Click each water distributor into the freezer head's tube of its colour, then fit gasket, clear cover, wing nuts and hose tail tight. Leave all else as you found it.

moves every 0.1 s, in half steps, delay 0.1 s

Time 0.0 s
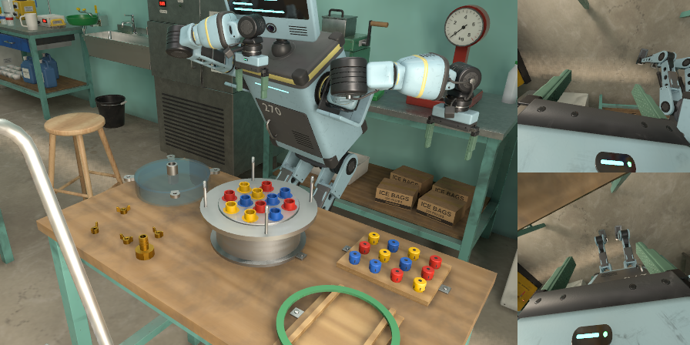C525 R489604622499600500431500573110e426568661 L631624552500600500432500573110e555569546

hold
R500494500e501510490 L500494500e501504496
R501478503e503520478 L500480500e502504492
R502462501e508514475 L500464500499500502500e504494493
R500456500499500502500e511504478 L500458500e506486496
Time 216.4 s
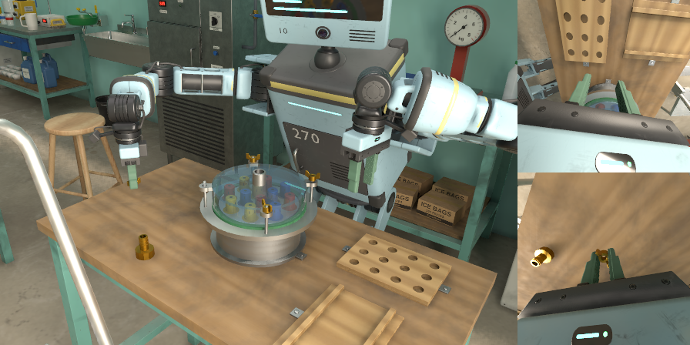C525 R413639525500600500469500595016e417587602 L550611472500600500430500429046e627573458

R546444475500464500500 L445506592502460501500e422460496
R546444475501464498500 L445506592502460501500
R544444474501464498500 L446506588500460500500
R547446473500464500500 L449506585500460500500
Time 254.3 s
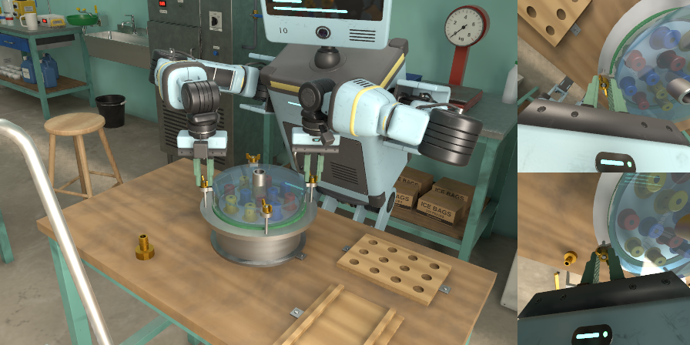C525 R464624498500600501600500491017e433570568 L530625506500600499401500514017e587575454

R501500498500604500500 L499502504502608501500e495524496
R503500499500602500500e506482502 L497502501502608501500
R503500499498594499500 L497502501502600501500
R501500498498582499500 L497502501500586500500
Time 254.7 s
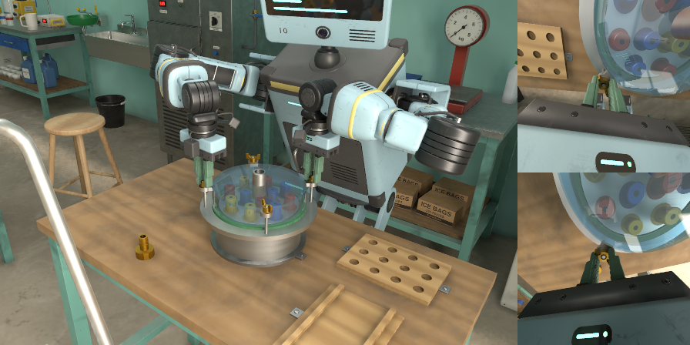C525 R464625498500600501569501428018e434567568 L530625506500600499436501577018e586579453

R501500498498568499500 L497502501500570500500
R501500498498556499500 L497502501501556503500e500506500
R501500498500538500500 L497502501501540503500
hold
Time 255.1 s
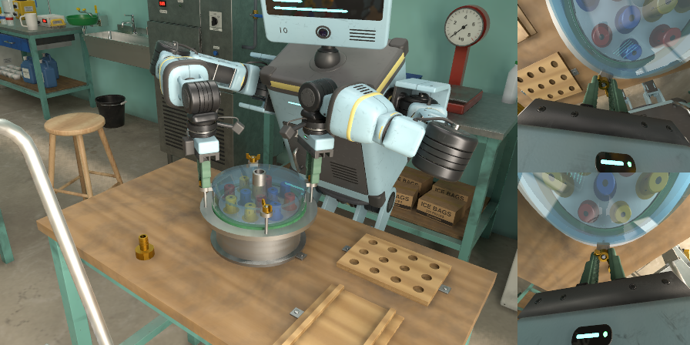C525 R464625498500600500534500406018e434565568 L530625506500600500473500596018e586582453

hold
R501500498499518497527 L497502501500518500528
hold
R500500500500512500500
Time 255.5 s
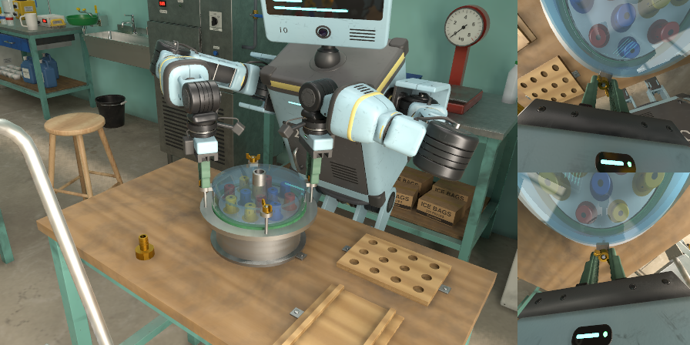C525 R464625498500600500529500404025e434565568 L530625506500600500479500598028e586581453

R500500500
hold
hold
hold
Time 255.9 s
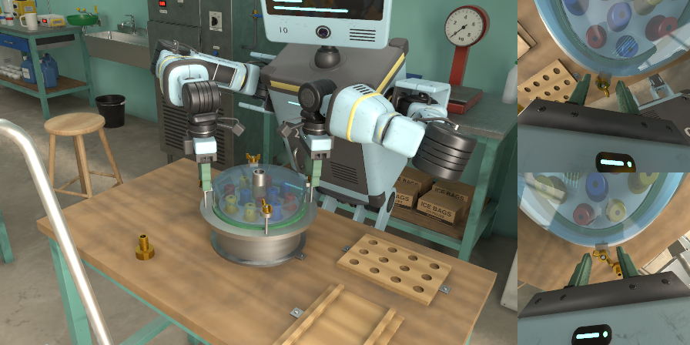C525 R464625498500600500525500403045e434565568 L530625506500600500484500599046e585582453

R500480500 L500476500
R498458499500500500520 L503454499
R489446494 L508442488
R474448489500498500500 L517444472500498500500
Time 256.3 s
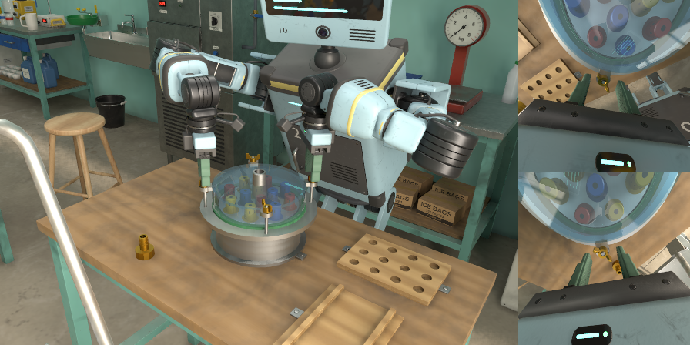C525 R463620498500600500524500403049e435563568 L530620506500600500484500599046e586579453

R452466480500486500500 L534462442500486500500
R434488470500472500500 L548482417500474500500e597502494
R425502465500466500500 L554494406500466500500
R424502467500466500500 L554494404500466500500
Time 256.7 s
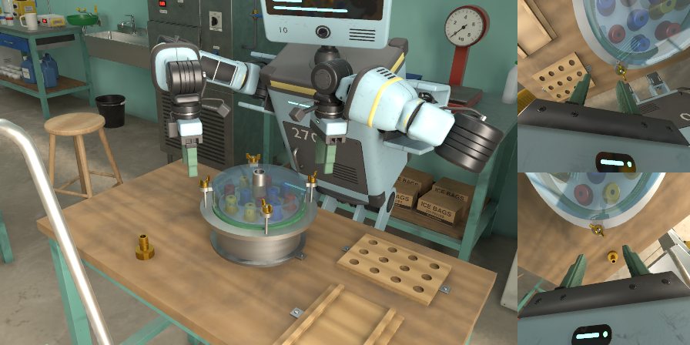C525 R454613494500600500534500406065e436563568 L537612495500600500475500597046e599577453

R422500468499466502500 L556492405500466500500
R422502468499464502500 L557494403500466500500
R425508465497464501500 L557494403498466499500
R430520469499464502500e509514480 L557494403498466499500e576488525
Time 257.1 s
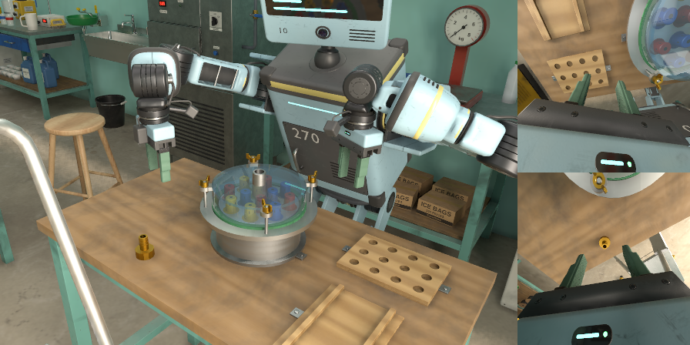C525 R437613486500600500557500418065e438567562 L549611474499600501451499587046e620582454

R448544479499464502500e514526471 L556494405500466500500
R469568486500464500500 L554492404500466500500
R486586491500466500500 L553496408501468498500
R493580496499466502500 L549494413498468499500e527502513
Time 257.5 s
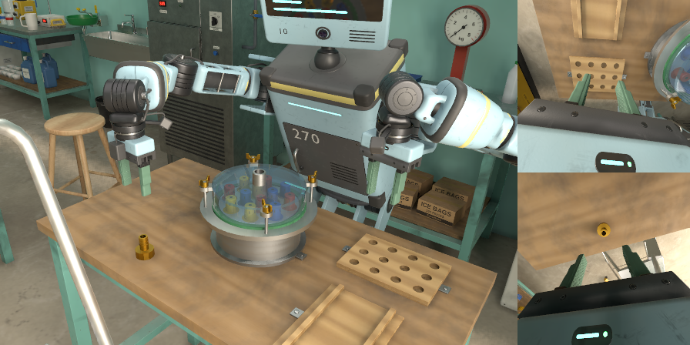C525 R426622482501600500577500436065e441574556 L562609453499600501430499572046e634582459

R500584500499464502500 L539496433498466499500e518500508
R500578500500466500500 L525496456498468499500e509498505
R500564500500466500500 L511500478501480498500
R500546500500468500500 L502500492
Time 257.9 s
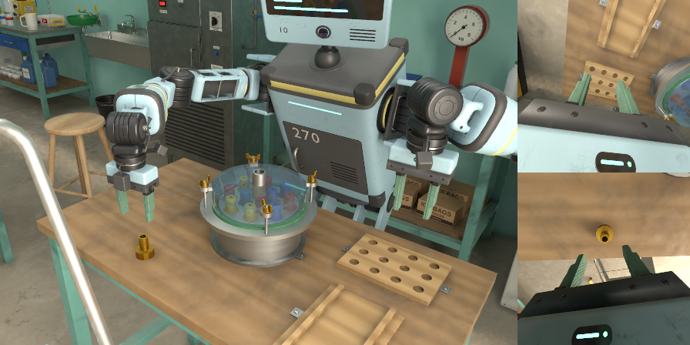C525 R425640481500600500591500458065e439582556 L570608439500600500415499553046e638582461

R500522500500480500500
hold
hold
L500500500
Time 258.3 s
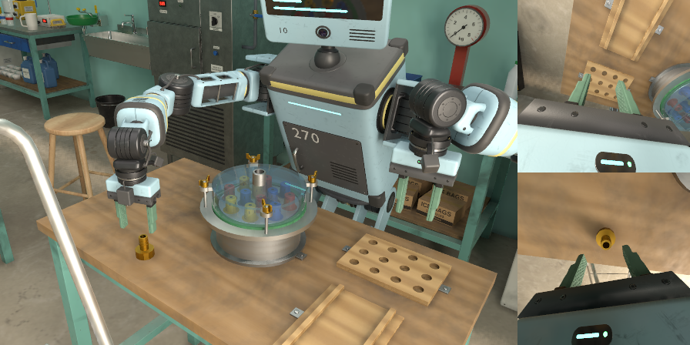C525 R425646481500600500596500473065e438585556 L571608438500600501413500550046e638582461

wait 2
R503510503498492499500
R507522504498486499500
R508534507500480500500
R509542505499478502500
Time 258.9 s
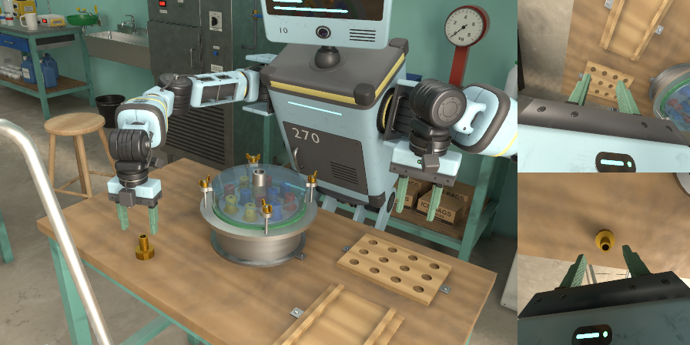C525 R426648481500600500597499477065e437586557 L571608438500600501413500550046e638582461

R507556504500486500500
R502562501
R500556500500500500500
R500542500
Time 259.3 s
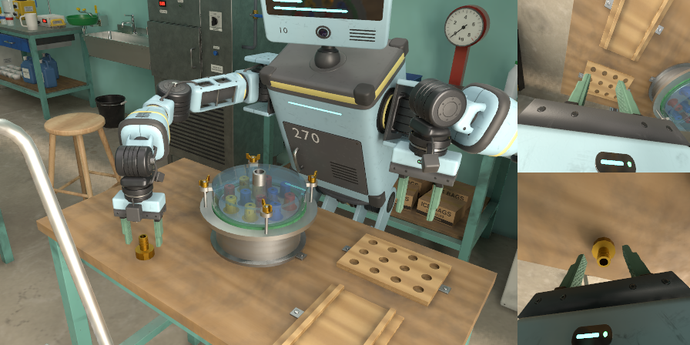C525 R427659482500600500599500488065e437592557 L571608438500600501413500550046e638582461

R500524500
R500508500
hold
R500500500500500500465
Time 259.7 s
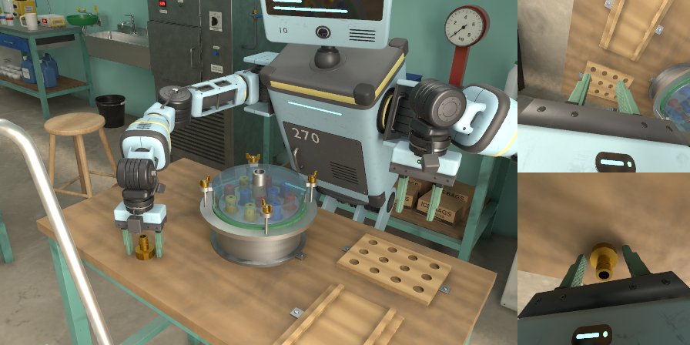C525 R427665482500600499599500488065e437595557 L571608438500600501413500550046e638582461

hold
hold
hold
hold
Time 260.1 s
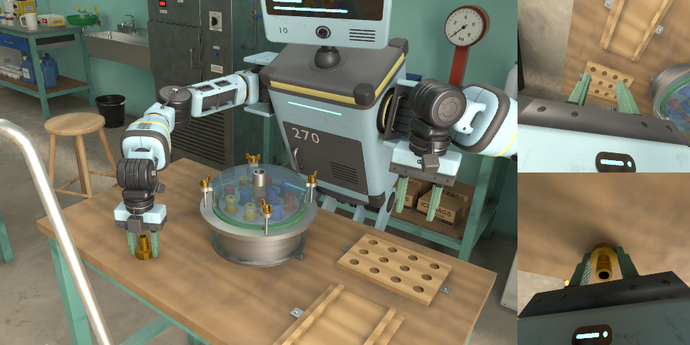C525 R427665482500600499599500488044e437595557 L571608438500600501413500550046e638582461

hold
R500478500
R500454500
R500424500
R501404503
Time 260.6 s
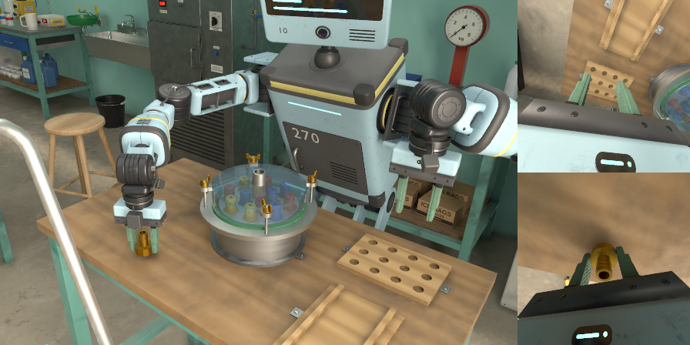C525 R427661482500600499599500488044e437593557 L571608438500600501413500550046e638582461

R500392500
R500390500
R500390500
R499390502
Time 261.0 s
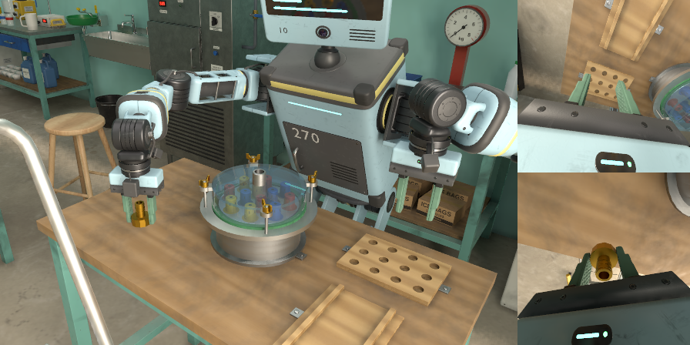C525 R427639482500600499599500488044e436582559 L571608438500600501413500550046e638582461

R506394502
R515398505500498500500
R544424512500484500500
R574452520500468500500
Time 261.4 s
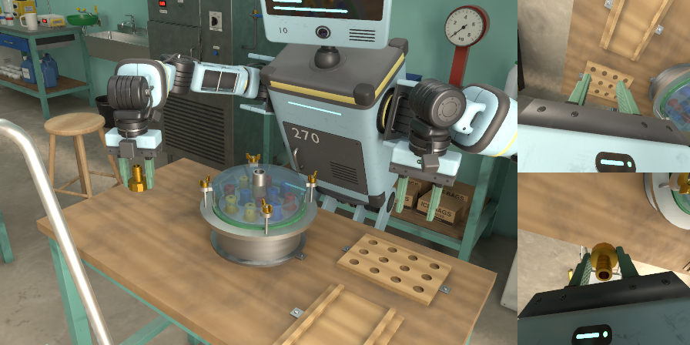C525 R429616483500600499599500488044e439571559 L571608438500600501413500550046e638582461

R593478526502462501500e491472527
R600492528500462500500
R604500529501460498500
R606500530501460498500
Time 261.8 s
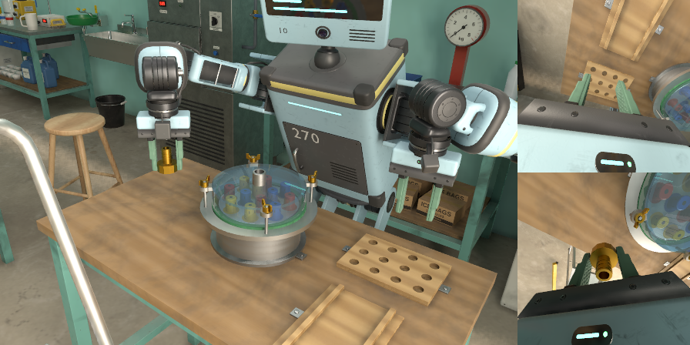C525 R447609488499600499599501514044e437565564 L571608438500600501413500550046e638582461

R606500528501460498500
R606500528500462500500
R606500528500462500500
R606500530501462498500
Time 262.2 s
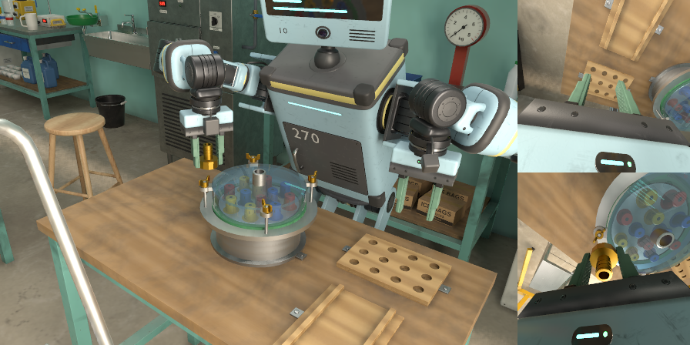C525 R470609495500600499591501542044e438563564 L571608438500600501413500550046e638582461

R598500528501460498500
R587500524500460500500
R566504517502462501500e521492481
R542506512500464500500
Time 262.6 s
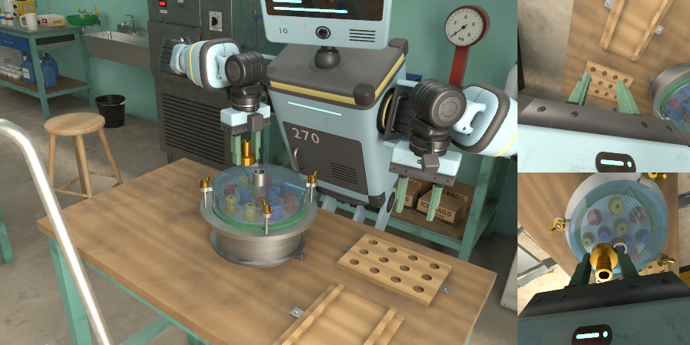C525 R491609501500600499574501567044e442562560 L571608438500600501413500550046e638582461

R519504506501478498500
R506502502501492498500
hold
hold
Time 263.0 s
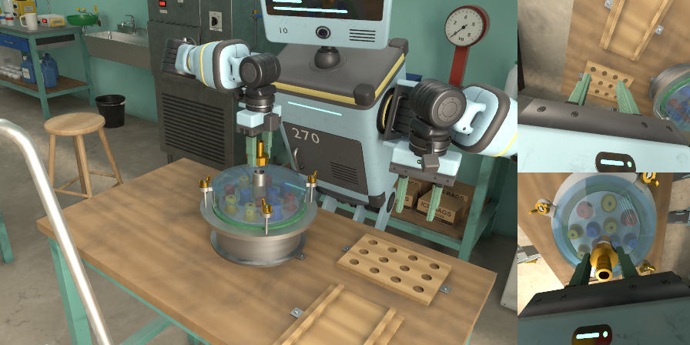C525 R496610502500600500562500579044e444562558 L571608438500600501413500550046e638582461

hold
R500512500
R500524500
R499526502
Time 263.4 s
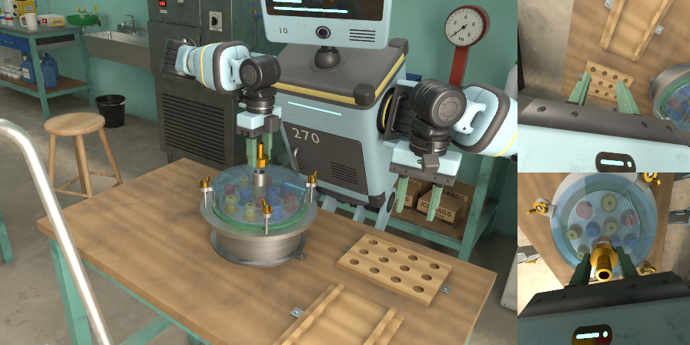C525 R496612502500600500562500579044e444563558 L571608438500600501413500550046e638582461

R499522502
R500518500
R500516500
R500514500
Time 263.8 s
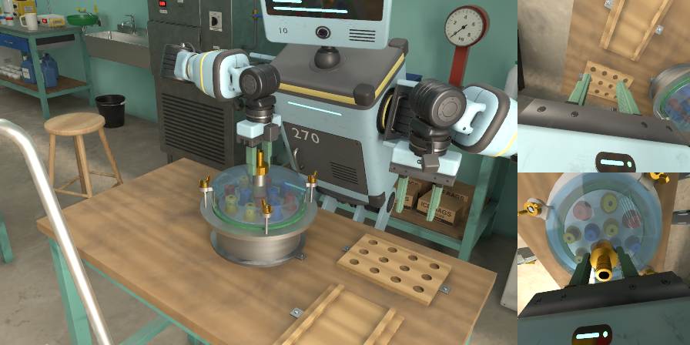C525 R496617502500600500562500579044e443565557 L571608438500600501413500550046e638582461

R500514500
hold
R500506500499500502500
hold
hold
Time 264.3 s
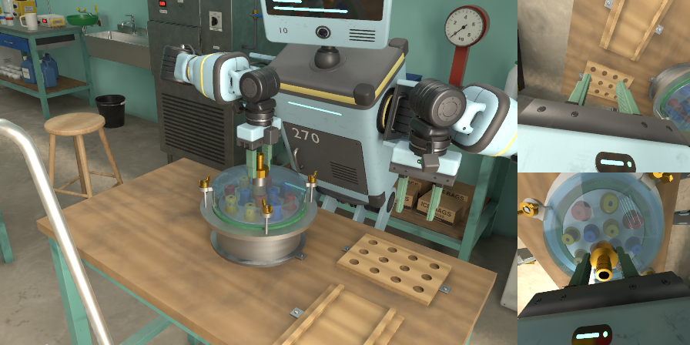C525 R496619502500600500562500579044e443566557 L571608438500600501413500550046e638582461

hold
R500504500499516502500
R500502500501538503500
R498502499502568501500
R498500499500592500500
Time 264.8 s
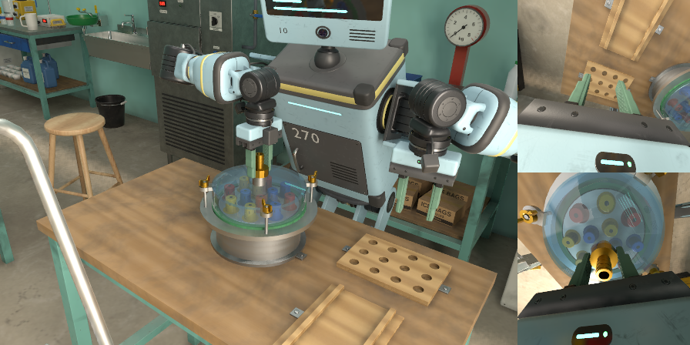C525 R496619502500600500571500570044e443566557 L571608438500600501413500550046e638582461

R498500499500606500500e508470507
R498500499500608500500
R498500499500608500500
R498500499500608500500
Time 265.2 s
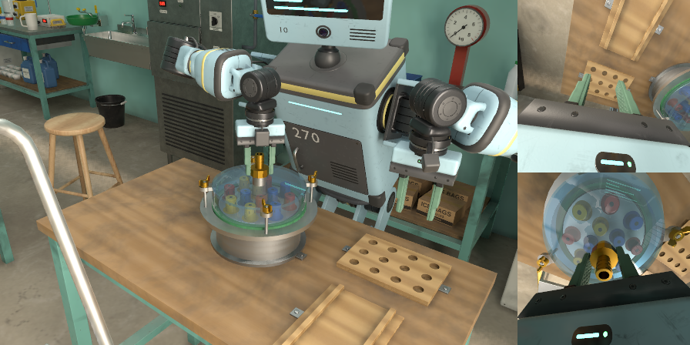C525 R497619503500600499600500504044e444560558 L571608438500600501413500550046e638582461

R496500499500608500500
R496500499500610500500e515468507
R496500499500610500500
R496500499500608500500
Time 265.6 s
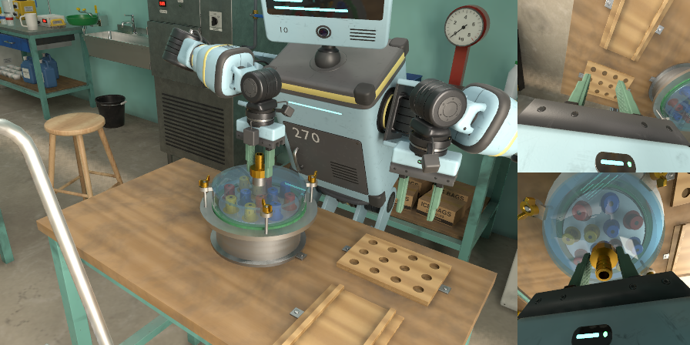C525 R497619503500600500572500431044e447555560 L571608438500600501413500550046e638582461

R496500499500608500500
R496500501500608500500
R496500501500608500500e522464511
R496500501498602499500
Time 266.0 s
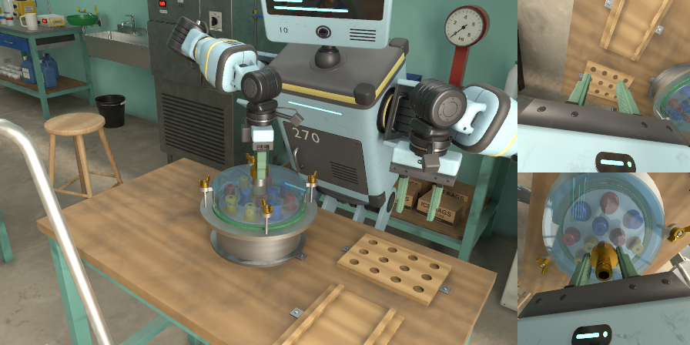C525 R497619502499600500501500400044e450549561 L571608438500600501413500550046e638582461

R496500501498564499500
R496500501498524499512
hold
hold
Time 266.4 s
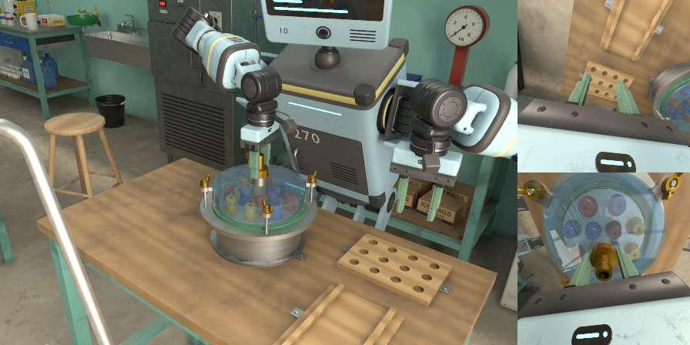C525 R497619502500600500454500411046e453544562 L571608438500600501413500550046e638582461

R500500500500500500500
hold
hold
hold
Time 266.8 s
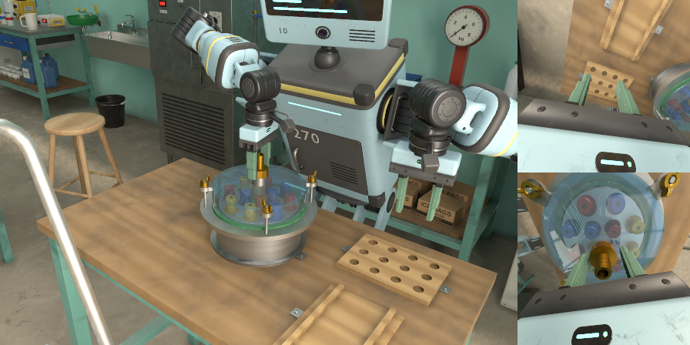C525 R496619502500600500454500411056e453544562 L571608438500600501413500550046e638582461

hold
R500500500500454500500
R500500500500410500500
R500500500500394500500
R500500500500392500500
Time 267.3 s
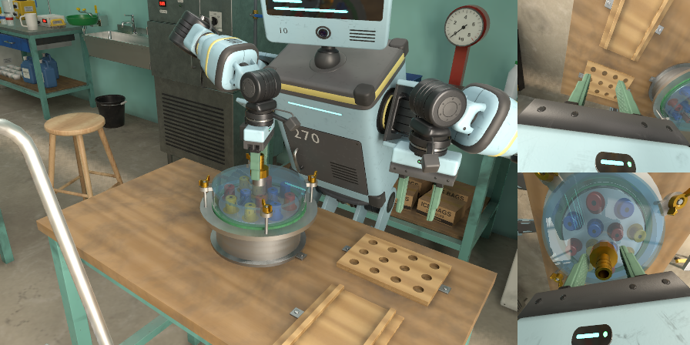C525 R496619502500600500485500401056e451547562 L571608438500600501413500550046e638582461

R500500500500392500500
R500500500500392500500e488526492
R500502500500392500500
R500500500500392500500
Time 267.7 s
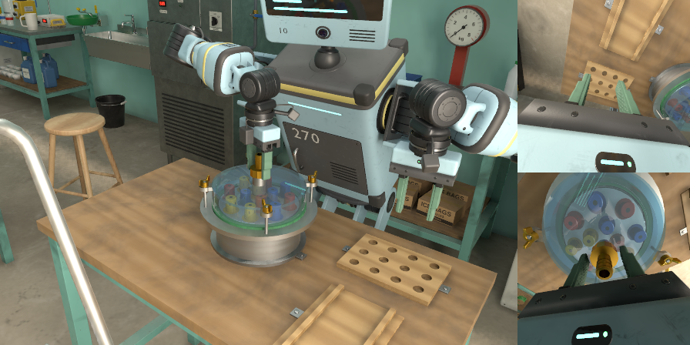C525 R496619502500600500560500420056e447554560 L571608438500600501413500550046e638582461

R499502502500392500500
R500500500499392502500
R502500501500392500500e494522494
R502500501500392500500
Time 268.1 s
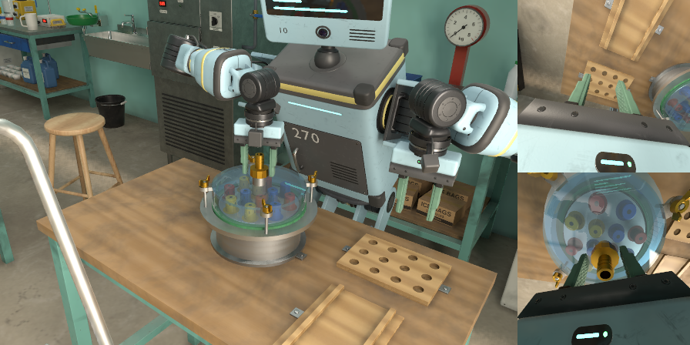C525 R496619502500600500599500488056e444561558 L571608438500600501413500550046e638582461

R500500500500392500500
R500500500500392500500
R500500500500392500500e497516495
R500502500500392500500
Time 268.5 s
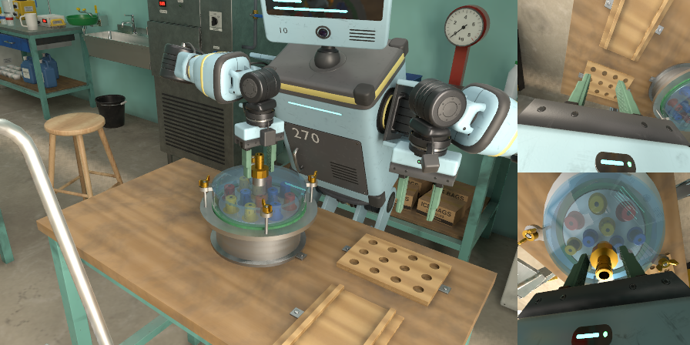C525 R496619503500600500577500564056e443566557 L571608438500600501413500550046e638582461

R500500500500392500500
R500500500500392500500
R500500500500392500500
R500500500500392500500e500516494
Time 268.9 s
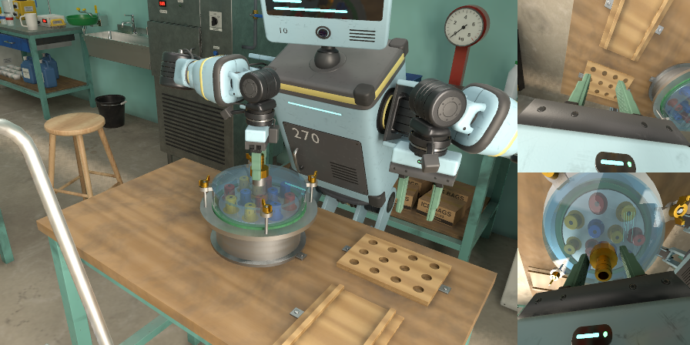C525 R496619502500600500508500600056e442570556 L571608438500600501413500550046e638582461

R500500500500392500500
R502500501500392500500
R500502500500392500500
R500500500500390500500e499512497
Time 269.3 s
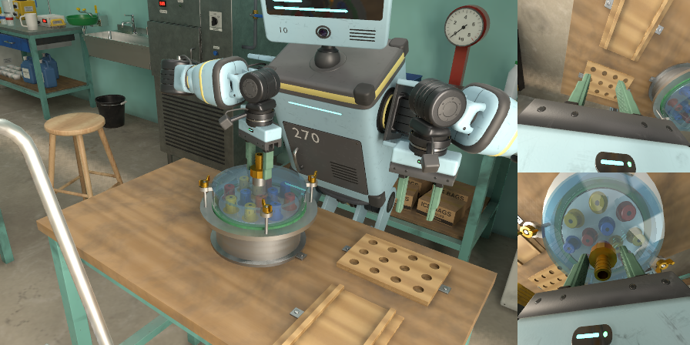C525 R496619503500600500433500575056e442574555 L571608438500600501413500550046e638582461

R500500500500392500500
R500500500500400500500
R500500500500436500500
hold
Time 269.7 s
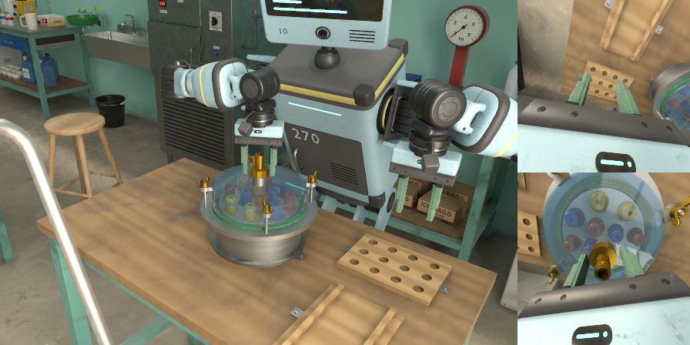C525 R496619502500600500400500506056e442577554 L571608438500600501413500550046e638583461

hold
R500500500500500500474
hold
hold
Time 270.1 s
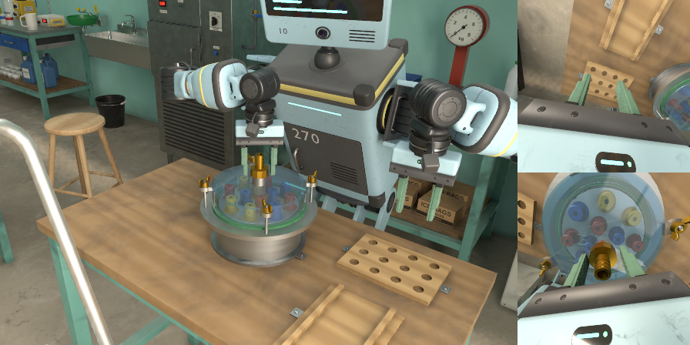C525 R496619503500600500400500495055e442578554 L571608438500600501413500550046e638583461

hold
R498500499499508502500
R498500499499546502500
R498500499499588502500e501482504
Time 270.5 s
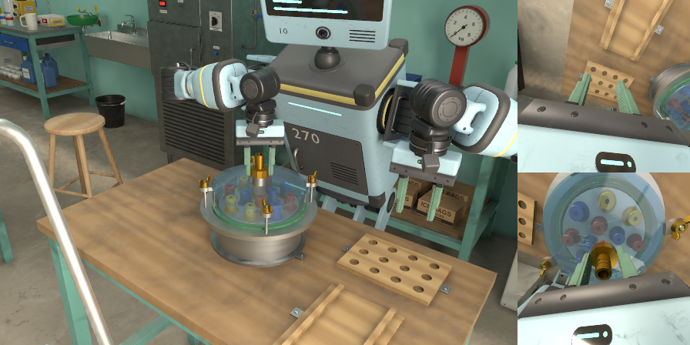C525 R497619503500600500400500497044e442578554 L571608438500600501413500550046e638583461

R498500499499608502500
R498500499499612502500
R496500499500614500500
R496500501502614501500e501478504
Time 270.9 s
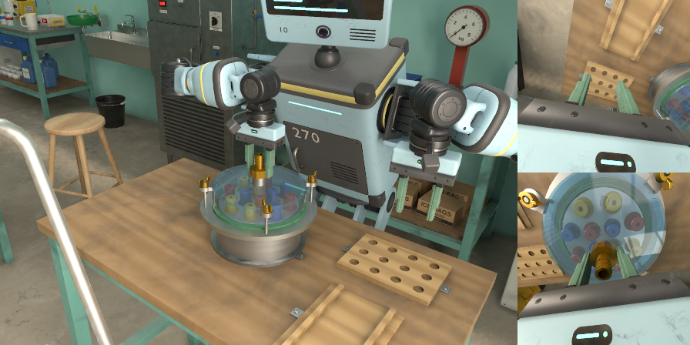C525 R497619502500600500423500563044e442575555 L571608438500600501413500550046e638582461

R496500501502612501500
R496500501502612501500
R496500501502614501500
R496500501502614501500e504472508
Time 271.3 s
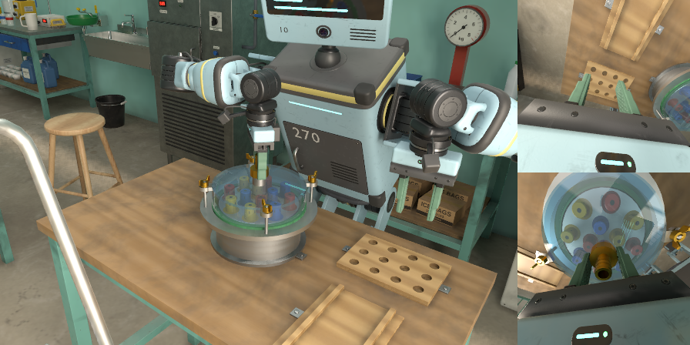C525 R497619502500600499494501600044e442571556 L571608438500600501413500550046e638582461

R495500503502614501500
R495500503502614501500
R495500503500612500500
R497500503500612500500
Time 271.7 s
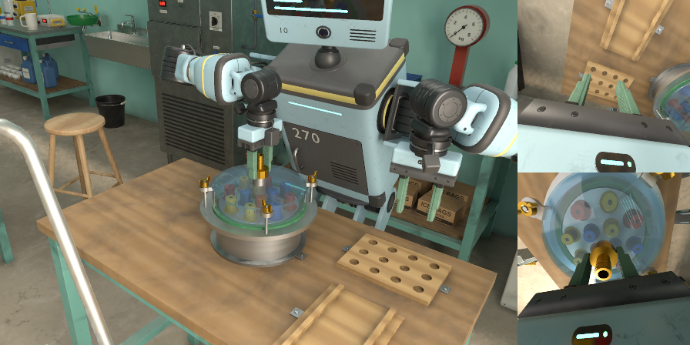C525 R497619502500600499570501571044e443566557 L571608437500600501413500550046e638582461

R497500503501614498500
R497500503501614498500e508470509
R497500503501612498500
R497500503501612498500
